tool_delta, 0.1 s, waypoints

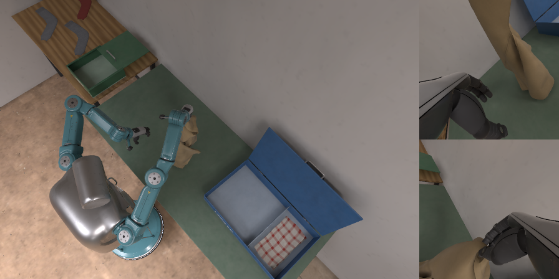R -64 1286 687, 0 100 0, 40 0 92, 0, tips 17 39 124, 21 58 124, 5 51 126. L -330 1526 676, 0 100 0, -72 0 -70, 60, tips 15 -9 125, 21 -84 126, 4 -84 125. Base. Camera 1827, 4 91 41, 100 -4 0

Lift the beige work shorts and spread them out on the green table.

R500500499500500500501t502530485i499485494m500486492 L500500500500500500499t500500500i500500500m500500500 B500500500
